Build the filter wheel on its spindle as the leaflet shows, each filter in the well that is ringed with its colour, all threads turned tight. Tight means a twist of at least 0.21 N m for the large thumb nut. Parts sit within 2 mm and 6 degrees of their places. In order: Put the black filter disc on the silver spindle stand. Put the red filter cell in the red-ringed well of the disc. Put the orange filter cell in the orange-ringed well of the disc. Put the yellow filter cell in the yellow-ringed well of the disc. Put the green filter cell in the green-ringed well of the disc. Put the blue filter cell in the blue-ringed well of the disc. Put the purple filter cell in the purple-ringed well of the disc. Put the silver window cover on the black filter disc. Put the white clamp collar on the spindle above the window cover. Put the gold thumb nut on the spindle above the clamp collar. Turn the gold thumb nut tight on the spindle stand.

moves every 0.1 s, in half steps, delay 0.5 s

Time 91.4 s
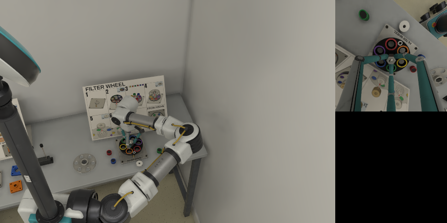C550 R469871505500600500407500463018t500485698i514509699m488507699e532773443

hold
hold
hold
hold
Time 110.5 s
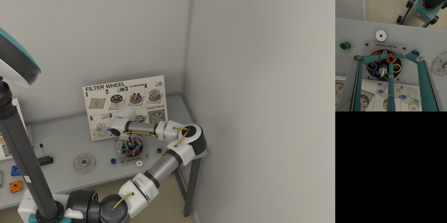C550 R467874494500600500401500512028t500481699i517510699m481511699e534771440

R506462495e509480486
R529454479500502500500e527476464
R558454466500504500500t500502500
R592470476499506501500t500504499
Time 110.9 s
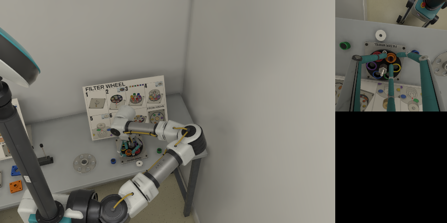C550 R466874494500600500401500512035t500478698i521513699m479512699e534771440

R616482502499508501500t500504499
R627492535500508500500
R628496559499510499500e529510463
R624498571499510499500e514506482
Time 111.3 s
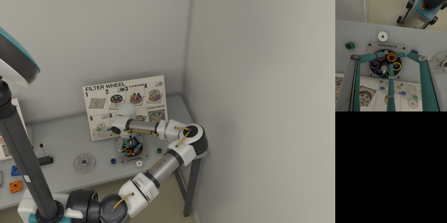C550 R470868492500600500401500512039t500471700i521512699m479512699e538767435

R621498579499512499500
R621498582501512499500
R619498583501512499500
R619498583501510499500
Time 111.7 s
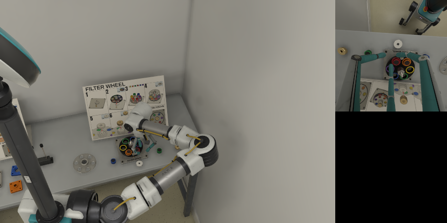C550 R489867495499600500401499517036t500475699i521512699m479512699e546769426

R619498583501510499500e477512537
R619502583501510499500
R618506582501510499500
R611516577501508499500
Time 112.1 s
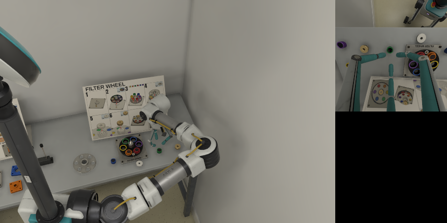C550 R509867508499600499403499523036t500475699i521512699m479512699e546771426

R600526568501508499500
R573536550
R547540530
R522528515503502497500
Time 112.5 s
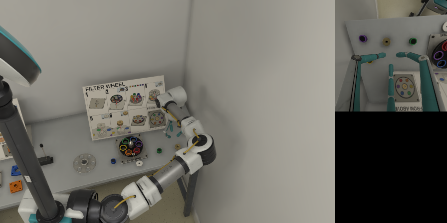C550 R528867521499600499404499528036t500475699i521512699m479512699e542773432

R507514505
R501504499
hold
hold
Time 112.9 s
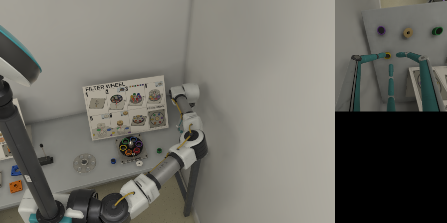C550 R542873530498600499405499532036t500475699i521512699m479512699e535779440

hold
R496504496499500499500
R496510496e490506509
R496518496
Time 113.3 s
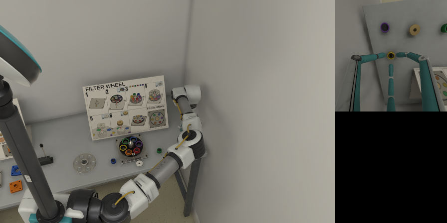C550 R543875531499600500405499532036t500475699i521512699m479512699e535780441

R497520497
R497518497
R497514497
R497506497501500499500
hold
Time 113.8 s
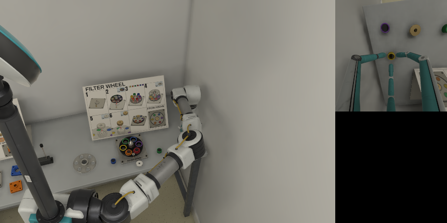C550 R543877531500600499405500532036t500475699i521512699m479512699e534781441

hold
hold
hold
Rt500505500i497498500m504498500
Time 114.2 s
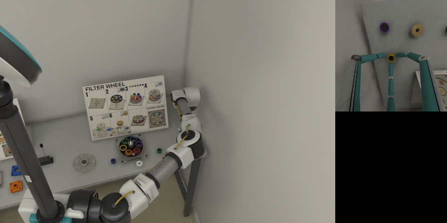C550 R543880531500600499405500532036t500475699i521512699m479512699e534782442

hold
Rt500504500i497498500m504498500
Rt500504500i497498500m504498500
Rt500504500i497498500m504498500
Rt500504500i497498500m504498500
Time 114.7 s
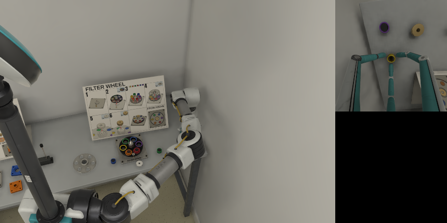C550 R543880531500600500405500532036t500475699i521512699m479512699e534782442

Rt500501500i499500500m501499500
Rt500505498i494497498m506496498
R497498497t500508497i490494496m510494496
hold
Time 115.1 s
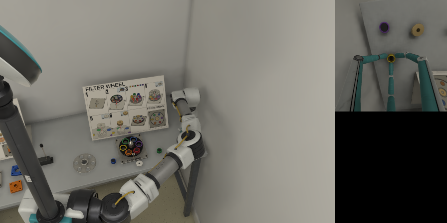C550 R543880531500600500405500532025t500482699i517510699m484509699e534782442

R497486497
R496466496
R485438489
R468414477e518456478
R444408459e529448463
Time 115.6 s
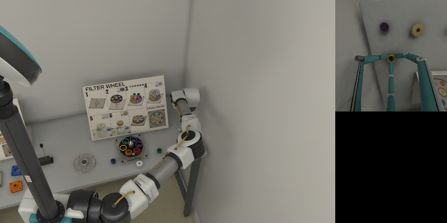C550 R543880531500600500405500532022t500484699i516509699m485509699e534782442

R416416441e535444452
R394436423
R381458414
R374474409
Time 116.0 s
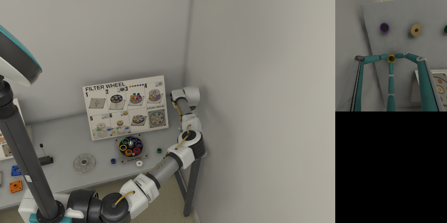C550 R542875530500600500405500532021t500484699i516509699m486509699e536778439

R371486409
R371494409e517486471
R371496409
R371498409
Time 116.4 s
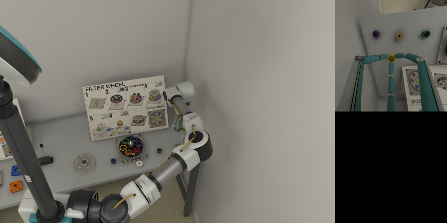C550 R530863522501600500405501532021t500484699i516509699m486509699e542770430

R368498412
R365498420
R359498434e475486531
R357498463e455482555
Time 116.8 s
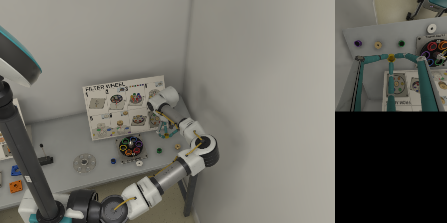C550 R510861508501600501405501532021t500484699i516509699m486509699e546767425

R357500501e431482579
R368510534e420494590
R384530554e417510590
R413546553e429520573
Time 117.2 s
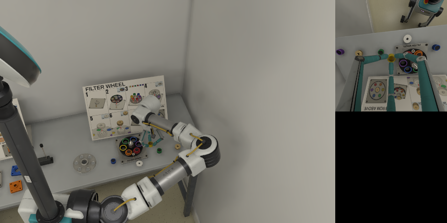C550 R489861495501600501405501532021t500484699i516509699m486509699e544766426

R446556536
R472550517
hold
R497512500501500501500
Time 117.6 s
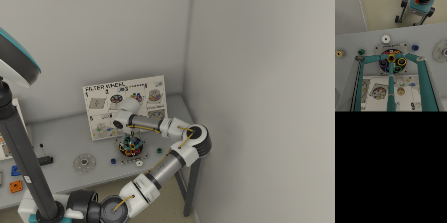C550 R468862495501600500405501532021t500484699i516509699m486509699e532763440

R499502499
hold
hold
R500502497
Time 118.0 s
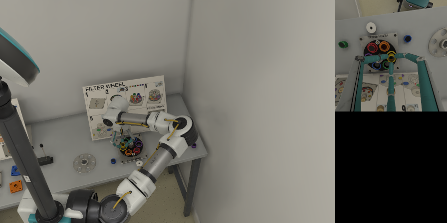C550 R459870501501600500405501532021t500484699i516509699m486509699e526767447

R501504499
R501510499
R500512500
R499512499t500506498i491493497m510495496
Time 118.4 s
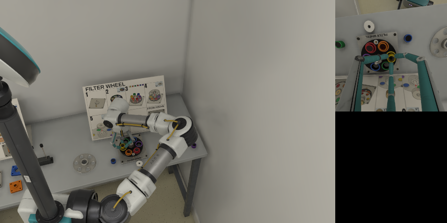C550 R459871501500600500405500532021t500484699i516509699m486509699e526768447

R497510497
hold
hold
hold
